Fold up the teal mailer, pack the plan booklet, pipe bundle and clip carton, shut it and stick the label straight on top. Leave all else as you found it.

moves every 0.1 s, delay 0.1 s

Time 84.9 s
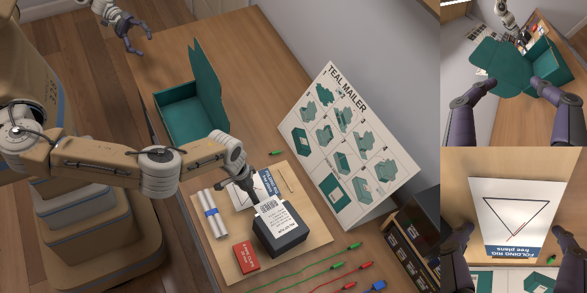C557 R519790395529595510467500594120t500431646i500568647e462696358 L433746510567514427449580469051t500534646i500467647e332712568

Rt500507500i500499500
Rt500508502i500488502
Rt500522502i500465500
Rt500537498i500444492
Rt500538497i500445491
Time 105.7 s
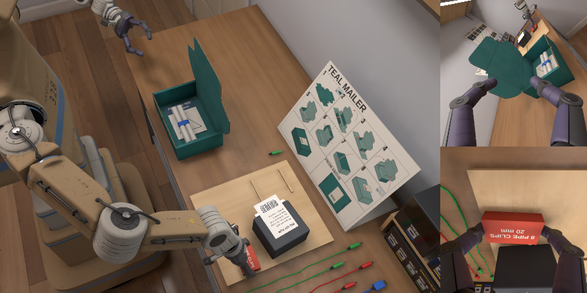C557 R512789341529595510467500594077t500452646i500545647e446694323 L433746510567514427449580469051t500534646i500467647e332713568

R493479498i500462491
R488460496t500526497i500463492
R484451497
R482454503
R480466521
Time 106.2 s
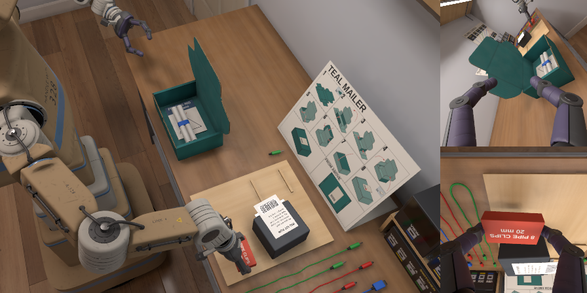C557 R507774340530595510467501594077t500451646i500545647e440689317 L433745510566514427449580469051t500534646i500467647e332713568

R479481539
R479492550
R479497553
R478498554501499501500e519495519 Le500500500
R479498553e521495522
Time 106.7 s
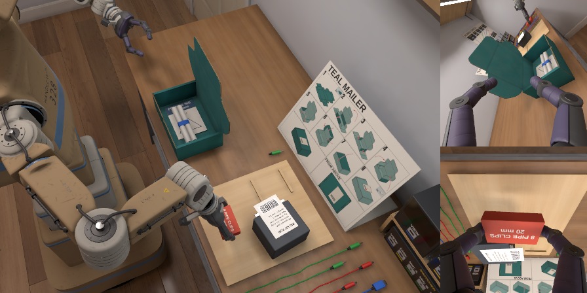C557 R498767360530595510467501594077t500451646i500545647e440686317 L433746510566514427449580469051t500534646i500467647e332713568

R479498552e524495528
R479499552500499500500t500527496i500462491e525496533
R480498553e524496538
R480498552e525496543
R479498551501499501500
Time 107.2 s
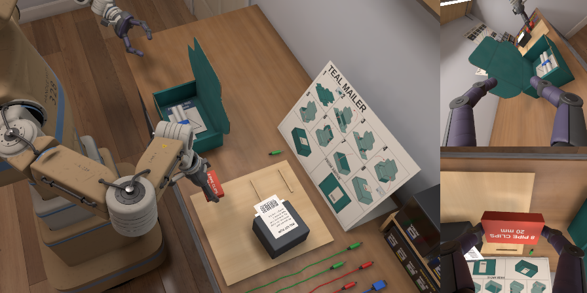C557 R487767391530595510466501594077t500451646i500545647e453684333 L433746510567514427449580469051t500534646i500467647e332713568

R478498551
R476499550500499500500e516490554 Le502502500
R475498552500499500500e512486559
R475498550500499500500e506485560
R476499551e501489560
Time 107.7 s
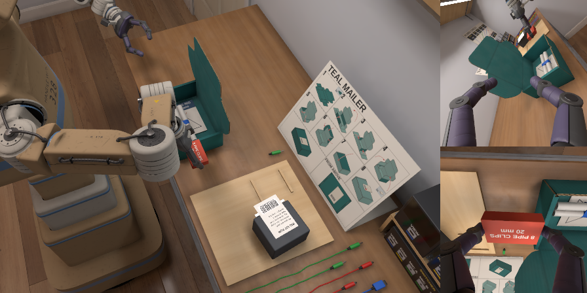C557 R475767418529595511464500593077t500451646i500545647e462680360 L433746510567514427449580469051t500534646i500467647e332712568

R480500550501499500500
R482501551
R486500552
R492501553500499500500
R507502550
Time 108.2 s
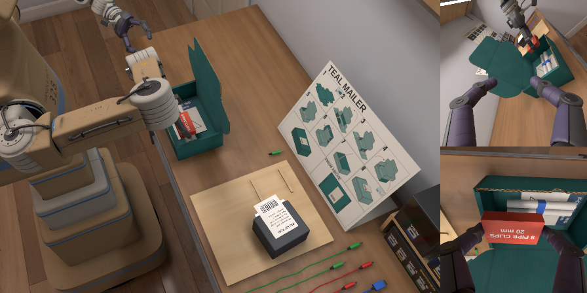C557 R466768443529595511463500593077t500451646i500545647e460678390 L433746510567514427449580469051t500534646i500467647e332713568

R520505545501499500500
R526513536
R525522528
R516532514
R507537503
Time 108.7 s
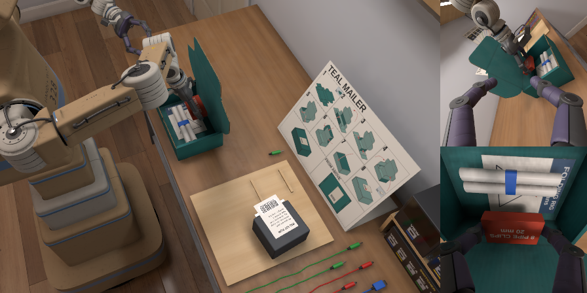C557 R475776467528595511462500593077t500451646i500545647e452685410 L433746510567514427449580469051t500534646i500467647e332713568

R502535498
R502525497
R500514498
hold
hold
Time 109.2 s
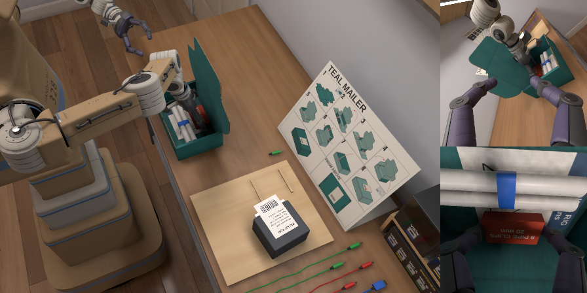C557 R477790467528595511462500593077t500451646i500545647e449696412 L433746510567514427449580469051t500534646i500467647e332713568

R500498498
hold
hold
R500498497
R500498496
hold
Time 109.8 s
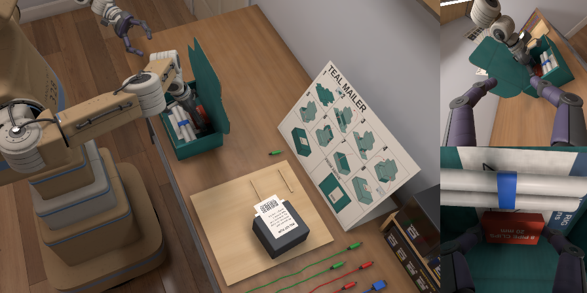C557 R477790467528595512462500593077t500451646i500545647e449696412 L433746510567514427449580469051t500534646i500467647e332713568

hold
Rt500525497i500465492
R499499498t500512500i500482499
Rt500499500i500500501
Rt500498500i500502500
Rt500496500i500503500
Rt500494500i500508500
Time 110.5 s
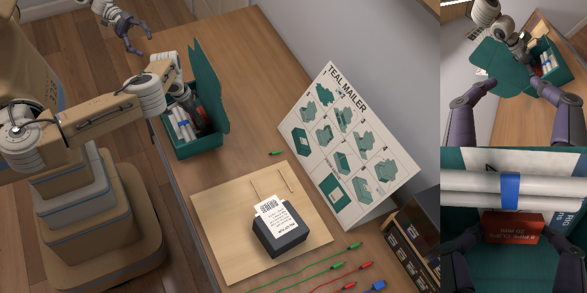C557 R477790467529595512462500593082t500449646i500547647e450696411 L433746510567514427449580469051t500534646i500467647e332713568

Rt500494500i500508500
Rt500498500i500505499
Rt500501500
hold
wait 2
R493484495500500499500 L522489504
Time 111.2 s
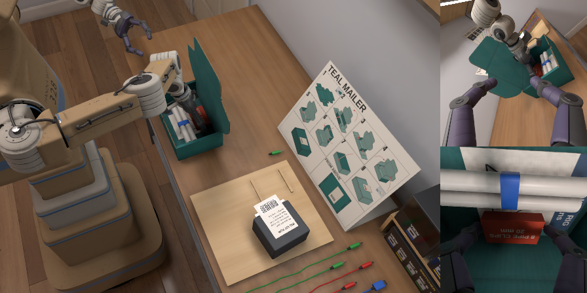C557 R477790467528595512462500593094t500445646i500555646e450696412 L433746510567514427449580469051t500534646i500467647e332713568

R486472491501500498500 L545480509
R474476483502500496500e510481486 L557475511
R466488478502500495500 L556475510
R475494484501500496500 L553476503501501500500
L550480493501503500500
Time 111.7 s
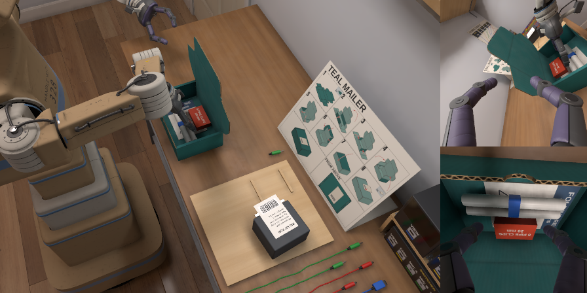C557 R468781461534593514462500592094t500445646i500555646e454689406 L454737515566513426449580469051t500534646i500467647e350713565

R498499498 L540487475501505500500
L527494462501507500500
L512498471501505500500
L503498487
hold
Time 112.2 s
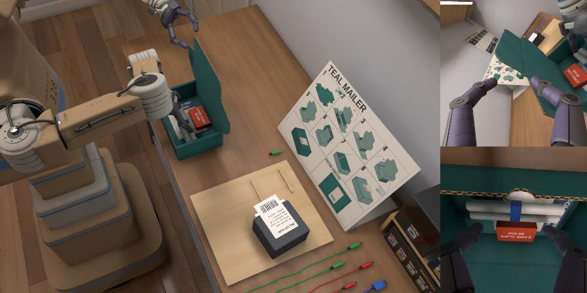C557 R465781460535593514462500592094t500445646i500555646e454689405 L473732504558514420446580475051t500534646i500467647e372711557

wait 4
R499499499 L499499498
hold
hold
R499499498 L500498498
hold
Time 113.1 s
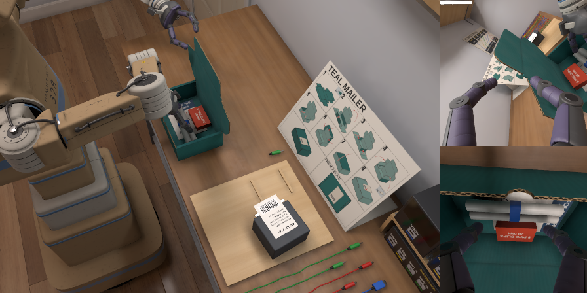C557 R465781460535593514462500592094t500445646i500555646e454690406 L473732503559514420446580475051t500534646i500467647e372711557

R498504498 L502498492500501500500
R495513497 L507499482
R494517497 L511499474500502501500
R497514497 L512498472499502501500
R499508498 L508497478502502497500
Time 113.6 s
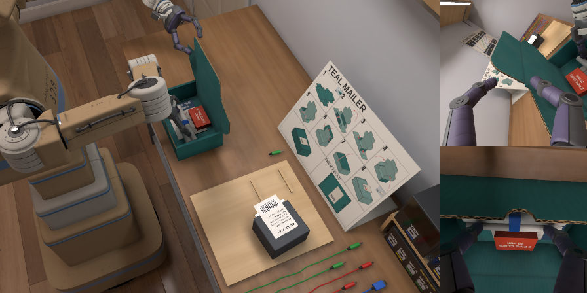C557 R464786459535593514462500592094t500444646i500555646e453693406 L476732496557514419445580475051t500534646i500467647e377712554

Ri500500501 L502498488507503491500
L498498495510503486500
R499507497499501501500i500500502 L496499497511502484500
Rt500501501 L495498498511502483500
L495498498511503484500e497495505
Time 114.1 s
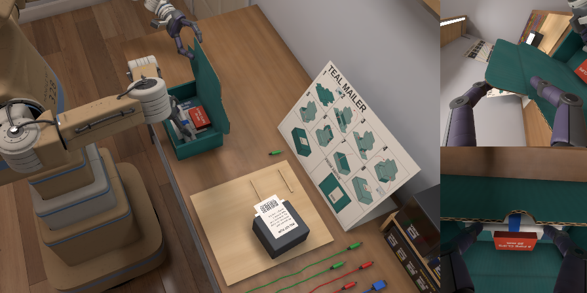C557 R464786459535592515462500592094t500444646i500555646e454694406 L477732491556514418462592490051t500534646i500467647e379711552

Rt500501501 L493499496511503484500e497494506
Ri500500502 L492500495511503484500
L491500495511503484500
L490501495511503483500
Rt500502500 L491502496511503483500t500499500
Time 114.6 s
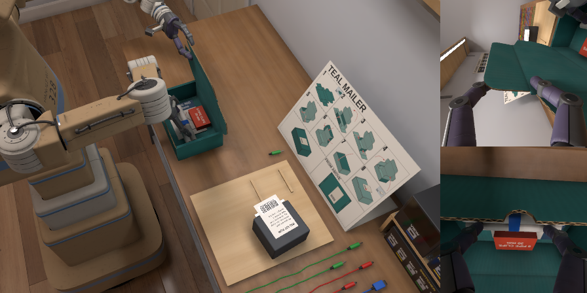C557 R464786459535592515462499592094t500444646i500555647e454694405 L473732490555514418488599509051t500534646i500466647e377709555

L491503496511503484500
R499508498 L491504496512503484500i500502500
L492504496512502483500t500501500
L493505496512502483500i500503499
L493507496512503483500i500504499
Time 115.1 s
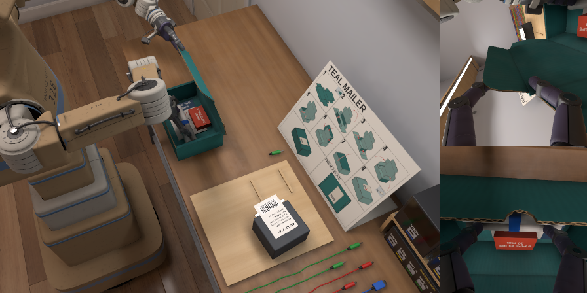C557 R464786459535592516462499592094t500445646i500555647e454694405 L468734488555514418518594528050t500532646i500465647e374709557

L495510497512503484500t500503500
L496514497512503483500t500504500
Ri500500501 L500519499508501489500t500505501i500505500
Rt500502501 L506525501501500501500t500505501i500507500
L509526502495499510500t500497499i500508499
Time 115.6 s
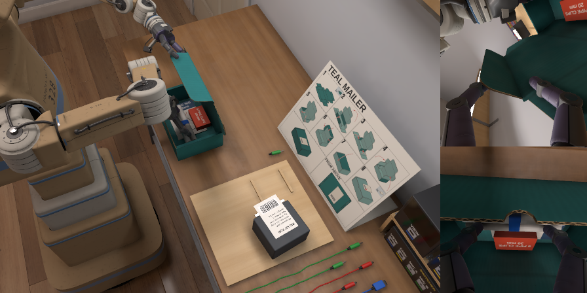C557 R464786459535592516462499592094t500445646i500555647e454694405 L466741487556513418543580542055t500533646i500461647e373711557

L509521502491497514500t500488498i500519497
L507515501490497516500t500478494i500532492
L505513501490497517500t500476492i500541486
L501509506492497514500t500512502i500500501
L493504515495498508500t500520505i500488503
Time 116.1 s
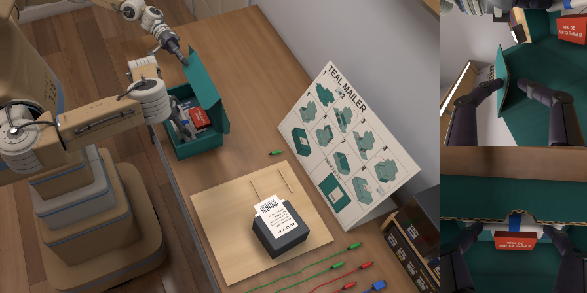C557 R464786459535592515462499592094t500445646i500555647e454694406 L470749488555513418523592530019t500514641i500478644e376717552

Rt500502500i500499500 L488498520i500479505
L486495520500500501500i500488501
R496499496 L485498522
R489484493t500503501i500500501 L483503525i500499500
R485468492e500473502 L480506526i500504499
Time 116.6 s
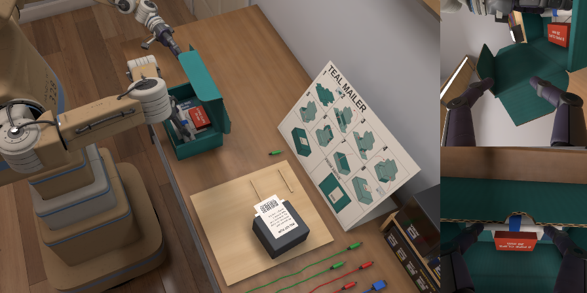C557 R463786459535593514462500593092t500446646i500555646e454694406 L464750500556514418516595527056t500533646i500461647e370716557

R483459492t500499500 L478507527i500506499
R487468494e496467504 L483505521
R494483496e496477503 L492502510
hold
Rt500499500
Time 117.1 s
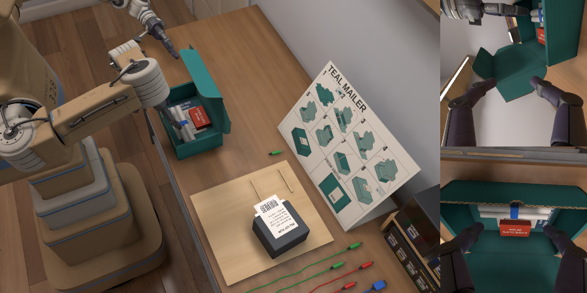C557 R457772456535593514462500593093t500446646i500555647e453679406 L456753510555514418516595527051t500533646i500466646e362715561

hold
hold
hold
R498499500
hold
hold
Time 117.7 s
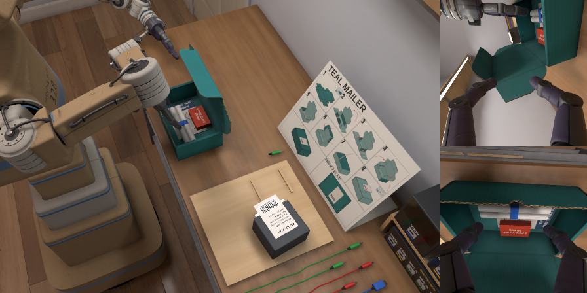C557 R457772456535593514463500593093t500445646i500555647e453679407 L457753510555514418516595527051t500533646i500466646e362716561

hold
R507491480510493502500t500512500i500489500 L504498503507502496500t500506500i500495500
R514483462519486504500e534492405 L509497507514505492500
R516479453524483505500i500489500e526499376 L512495507517506491500
R516480454524484505500t500504500i500496500e505514368 L510495508517506491500
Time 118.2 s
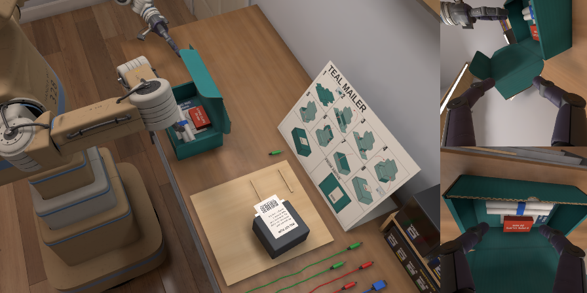C557 R460769450530591529454488588077t500454647i500547647e460677388 L459753512554518418522591535058t500538646i500463646e365713561

R518480454524484505500t500503500i500496500 L509496511518506490500
R525480451525482504500t500504500i500496500 L510497511519506489500
R533480449526482504500t500503499i500486498 L509496509517505491500
R537482448527482504500i500498500 L505497505510503495500
R542484455525483504500i500501500
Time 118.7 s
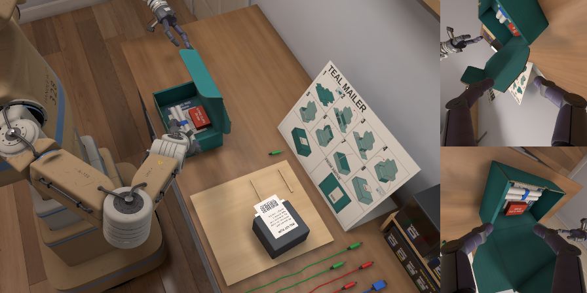C557 R473758424505568573433448553059t500460646i500535646e450687328 L465752517550536421543569558061t500539646i500462646e373702559

R550487472522485503500
R555490490518488502500
R551494504513491502500
R545496511510494501500
R530497511506496501500 L497498500
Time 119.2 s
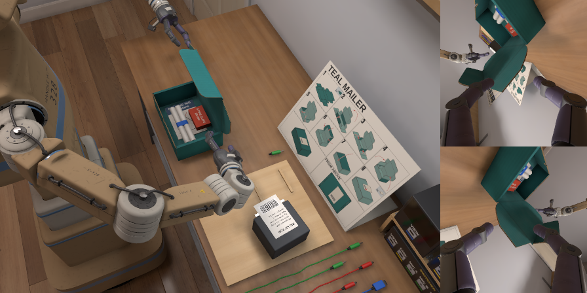C557 R499753416483541590428432517062t500461646i500539647e453695334 L465752518549537421543568559061t500539646i500462646e374702559

R512497506503499500500
R502497502
hold
hold
hold
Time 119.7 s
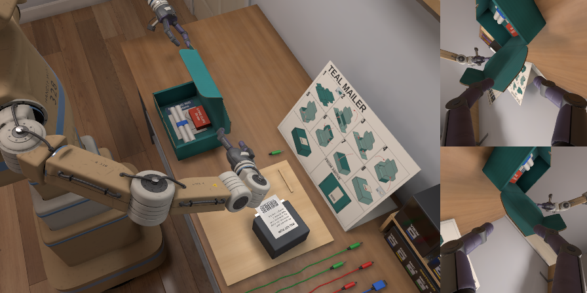C557 R505752418481537591428432513062t500461646i500539647e457700345 L465752518549537421543568559061t500539646i500462646e374701559

hold
R498498502 L498499500
hold
L498499501
hold
hold
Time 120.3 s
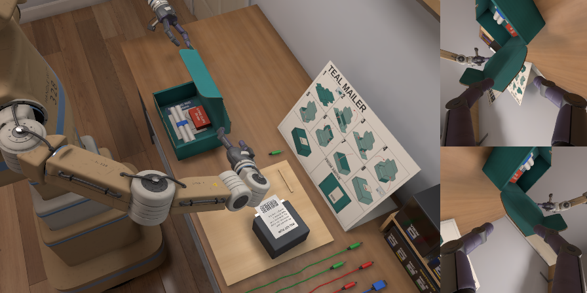C557 R505752418481537591428432513062t500461646i500539647e457700345 L465752518549537421543568559061t500539646i500462646e374702559

R492500521 L509500480500501499500
R486501541498500499500 L518501462501500499500
R486500542492503501500 L519500460505497504500e520494486
R489497528486507502500 L512498474508493510500e515481492
R491496517481510503500 L505496484511490515500
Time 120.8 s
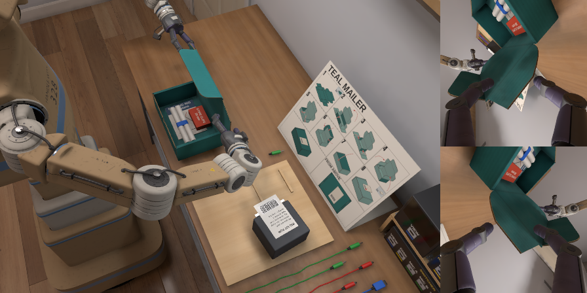C557 R501753432483543589430432520062t500461646i500539647e459698347 L471753505549542424539567563061t500539646i500462646e379701555

R494496510478512505500e505469508 L502496490513489518500
R496495507477513505500e506466514 L501495493515488519500
R496496506478513505500e505471519 L501496494513487519500
R494497503486516505500 L498497494506483514500
R492500500495520506500 L493500495499479508500
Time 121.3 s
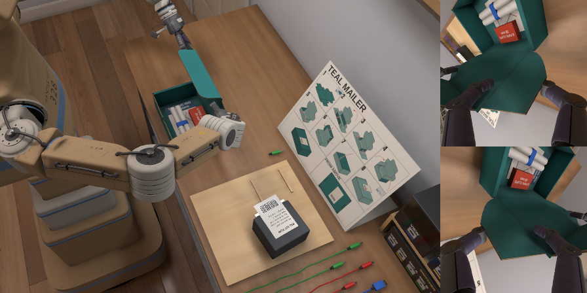C557 R499752437496572569444441558062t500460646i500539647e460683350 L473752501546571447503559581061t500539646i500461646e386687551

R490501499500522506500t500500501 L491501495496478504500
R490500500502523505500 L491501495495477503500
R491500500505522505500 L492500494492478502500
R491500501508522506500 L493500494490478500500
R490499501510521506500 L493500494488478498500e492513506
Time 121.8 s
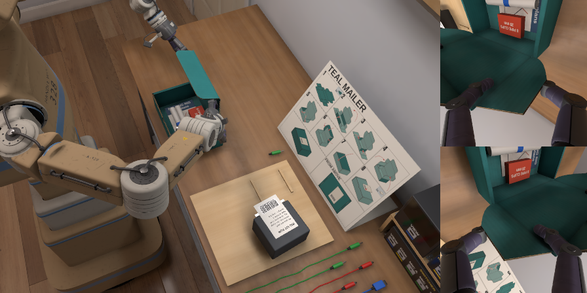C557 R495753436517571569477435572063t500460646i500539647e457685342 L470753499559571461467565568062t500540646i500461646e383689554

R490498502512519507500t500501500 L493499493487480497500i500499500e491515506
R489498502516514508500 L493498491483484495500e486523508
R489497503518510508500 L494497491481489494500e484525508
R492498502512505505500 L495498494487495495500
R496498502505501502500 L498498497
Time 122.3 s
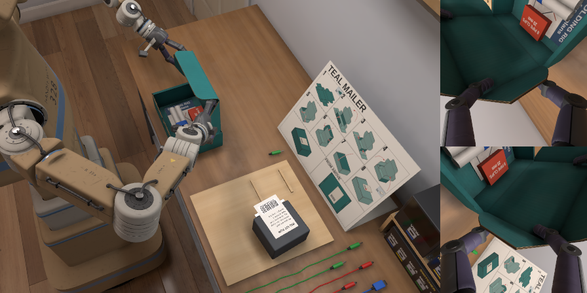C557 R491753437528558577504419559063t500459646i500539647e453692333 L468753495573558464456580540063t500541646i500461646e376698558

Rt500502500 L499498499498500499500
R499498501t500503499
Lt500497500
R497498501502499499500 L498499498499502498500
R492498499511495493500t500503500 L494498495497506488500
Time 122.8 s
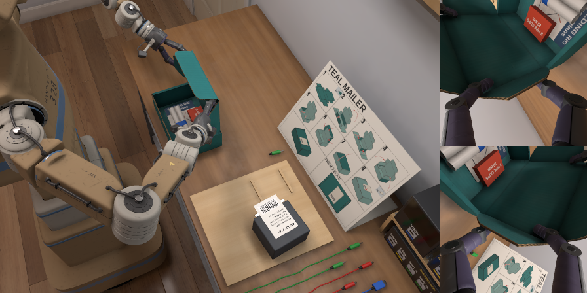C557 R491752437527554579506417555063t500460646i500539647e452694332 L467753495575554462457583535064t500541646i500461646e374700559

R488498497520490487500 L489498493495509477500
R488498495523488486500 L487498494493511474500
R490499495523487488500 L489499497491512475500t500497501
R494500495526487493500 L492500501485513476500
R497501495530487500500 L494502504478513479500
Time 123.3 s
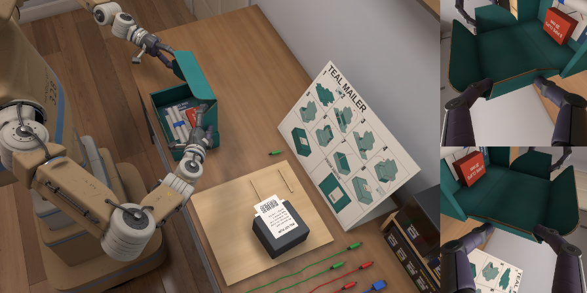C557 R486751436521524595485405528062t500460646i500539647e447704327 L463752492581525446491595531063t500540646i500460646e364713561

R500502496529487510500 L497502506472512486500t500497500
R502503497525487518500 L499502506469512495500i500502500
R504503499515488526500 L502502506471512508500t500498499i500501500
R506502501505490531500 L506501505475511519500
R508500504498493533500 L508500504478507525500
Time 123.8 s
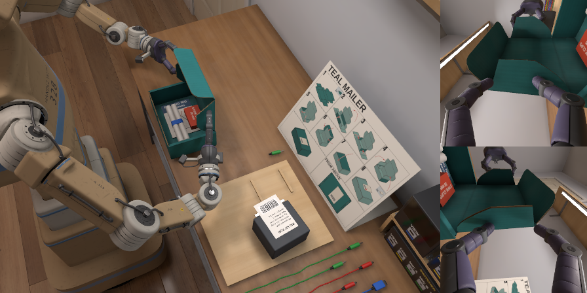C557 R488752433499483599512402484061t500462646i500540647e445726340 L463752495568484429503598480060t500537646i500461646e364731551

R508501505494497534500t500500501 L508501503481503528500t500501500
R507501506490500534500 L508502502484501531500t500502500e502490507
R507501506488501533500t500498501e509480493 L508502502485499532500t500503500e504486509
R506502506486500531500t500498500e511478497 L507503502488500532500t500504500
R505504506485499531500t500498500e512478501 L507504501489501533500t500504501
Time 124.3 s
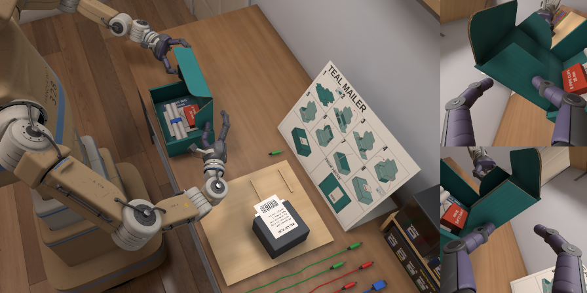C557 R492754435502498600566425497061t500462646i500540647e447722339 L467754497571498430454575452060t500537645i500461646e365728552

R504505506484497531500 L507505500490503534500
R504505506483495530500t500498500 L507505499491505533500
R502505512483489526500t500497500 L509505494494511530500
R499504516485483522500 L510504489496517525500
R498500512491487513500 L507501492498513515500
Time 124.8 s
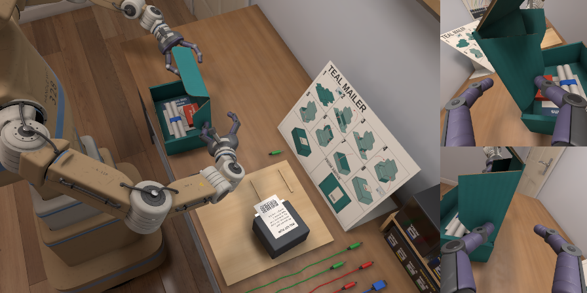C557 R494758439484525596593471523062t500461646i500540647e454711345 L471759495555525420417529452063t500541646i500461646e375718552

hold
L497497498
hold
Lt500499500
hold
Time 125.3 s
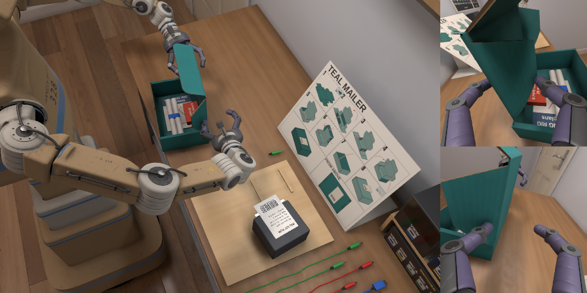C557 R494758441474528592592479532064t500460646i500540647e458709355 L472759494546529416411521459064t500541646i500461646e384713546

hold
L499498500t500498499
hold
Rt500501500
hold
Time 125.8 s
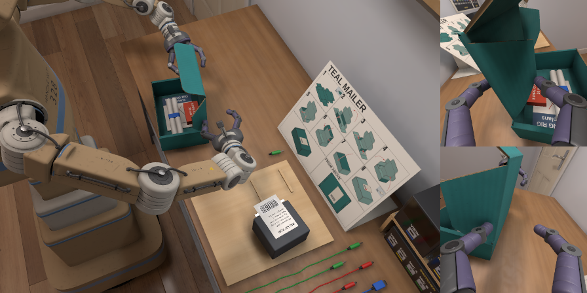C557 R494759441474528592592479532063t500460646i500540647e458709355 L473759494546529416411521459062t500540646i500461646e384713546

hold
hold
hold
R497498496500501500500 L498499500499501499500i500507500
R495497491500502500500 L497499501498502498500i500512500
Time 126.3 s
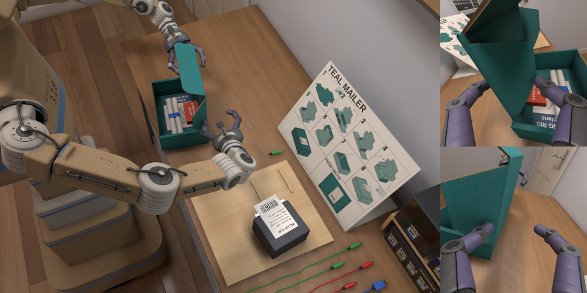C557 R494759441474528592592479532062t500461646i500540647e458709355 L473759494546528416411521459062t500539645i500461646e384713546

R493498489500503501500t500499500 L497499501500502497500i500512500
R492498490500503501500 L497498500502502496500t500500501i500512500
R494498494 L498497499i500512500
L498497499500500498500t500499500i500501499
L498498499499499500500t500484497i500516494
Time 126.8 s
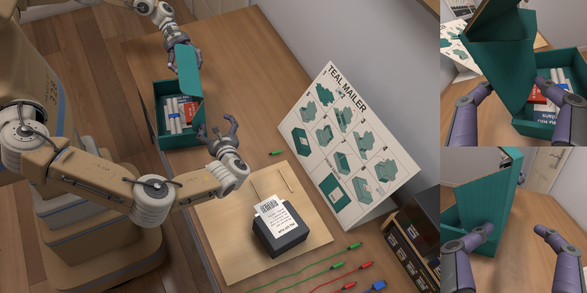C557 R492758437478528593594480529062t500461646i500540647e456708347 L472759494544527414411525462049t500541646i500475647e385713546

L497499500497498503500t500469492i500532484
L497499499496496507500t500465488i500543474
L498500499495495508500t500477491i500533480
L499500500496497506500t500481493i500523490
L501500500t500486496i500516496
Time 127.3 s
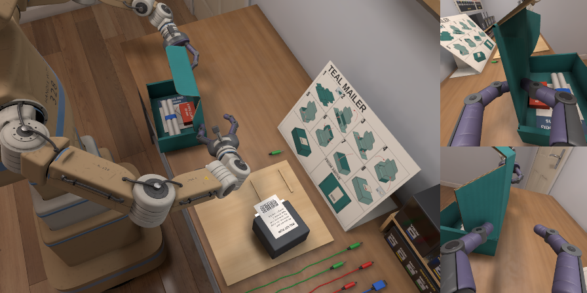C557 R492758437477528593594480529063t500460646i500540647e456708347 L472759494546525415411515456003t500517641i500498637e383715546

L502499500t500483494i500520492
L501499500t500480491i500525485
L501499500t500478489i500527481
L502499501t500474487i500531479
L502499501
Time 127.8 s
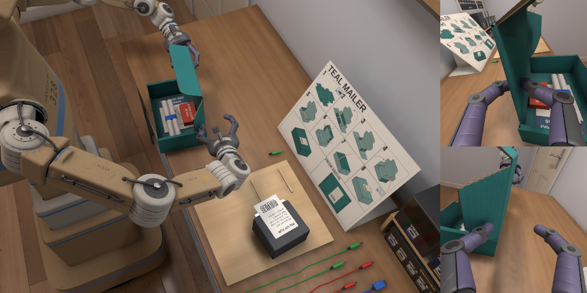C557 R492758437477528593594480529062t500461646i500540647e456708347 L473758494546525415411513456002t500516643i500498641e385715545

L501499501
L501499501
L501499502
hold
hold
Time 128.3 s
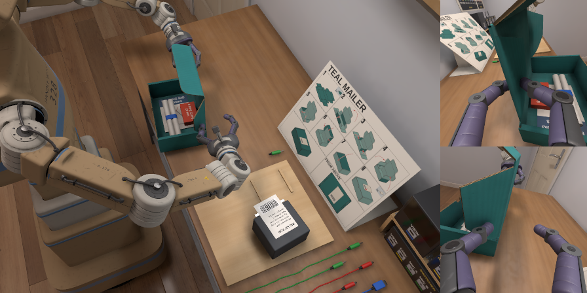C557 R492758437477528593594480529062t500461646i500540647e456708347 L474758495546525415411513456001t500516643i500498642e386714543

L499499500
hold
R497499500
R490499501500502500500
R482499502500505501500
R479499507499506501500
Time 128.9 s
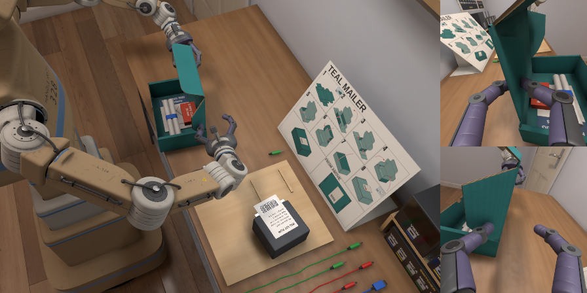C557 R489759437479528594594480527062t500461646i500540647e456708346 L475758495546525415411513456001t500516643i500498642e386714543

R481498512500507501500t500498501
R484498517500507502500
R487498518500506502500
R492498512
Rt500499500 Li500533476
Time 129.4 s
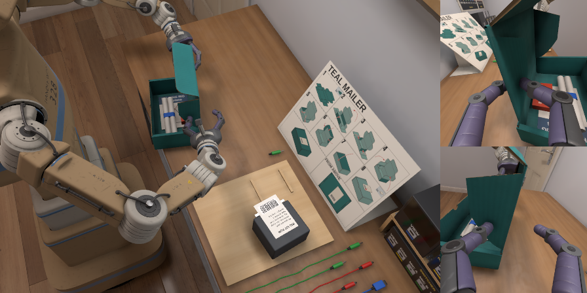C557 R482759443489528595597483517063t500460647i500540647e452711339 L475758495546525415411514456002t500515643i500497643e386714543

R499498502500501500500
hold
hold
R496499501t500505500i500494500
R494499501501499501500t500512500i500488500
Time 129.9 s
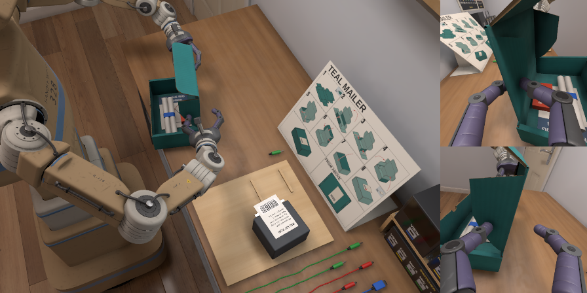C557 R482758444490528595597483516064t500459646i500539647e452711339 L475758495546525415411514456002t500515643i500497643e386714543

R494500502t500512500i500488500
R495499503t500513500i500488500
R495499503500499500500t500513500i500487500
R496499503t500513500i500487500
R497499504499498500500t500514499i500487499
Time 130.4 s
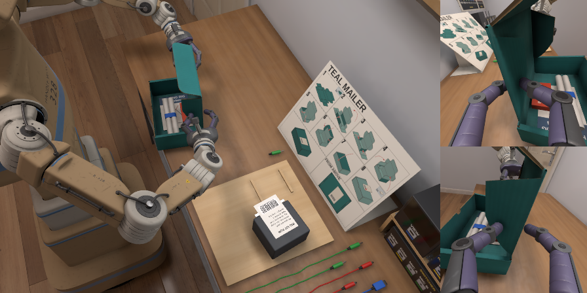C557 R479759445488528595597484517032t500475647i500524647e452712339 L475758495546526415411514456001t500515643i500497643e386714543

R496499504499498500500t500507497i500490496
R496499504499498500500t500514493i500476489
R496499504500498500500t500512493i500477489
R496499504500498500500t500516494i500476490
R496499504499498500500t500514495i500481492
